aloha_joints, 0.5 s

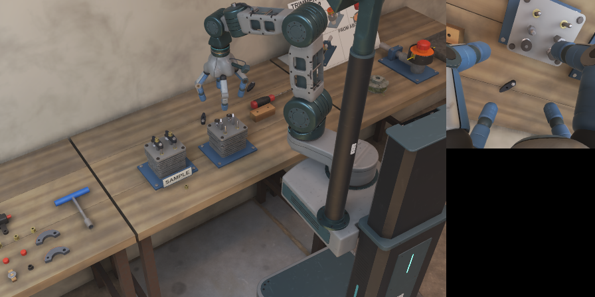R joints -24 -2 0 112 0 69 -43, 491 205 1006, -1 0 -100, 36 93 -1, 104, tips 0 -61 158, 62 0 158, 0 62 158, -62 0 158. Torso joints 567. Base. Camera -764 876 2018, 66 -35 -66, -49 -87 -2
[-0.419, -0.036, -0.004, 1.958, -0.002, 1.199, -0.744, 0.65, 0.000, -0.061, 0.158, 0.062, 0.000, 0.158, 0.000, 0.062, 0.158, -0.062, 0.000, 0.158, 0.567, 0.000, 0.000, 0.000]

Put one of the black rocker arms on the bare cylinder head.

[-0.446, 0.056, 0.254, 1.789, 0.007, 1.101, -0.383, 0.37, 0.000, -0.036, 0.158, 0.039, 0.000, 0.158, 0.000, 0.040, 0.158, -0.039, 0.000, 0.158, 0.567, 0.000, 0.000, 0.000]
